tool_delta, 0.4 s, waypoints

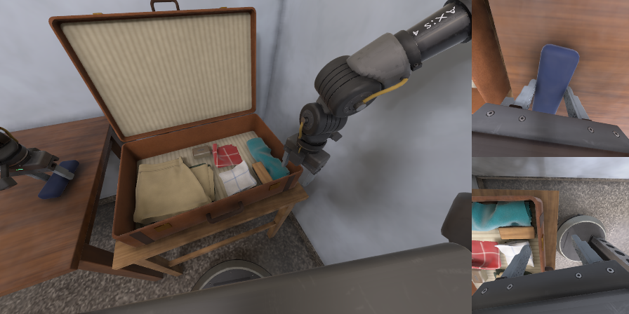R 193 416 298, -1 100 -1, 56 0 -83, 81. L -606 451 303, -3 98 17, -98 0 -19, 54. Base. Head -9 49. Camera 603, 0 75 66, 100 0 0

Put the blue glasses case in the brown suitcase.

R500501500500500500500 L485445455500500500490 B500500500
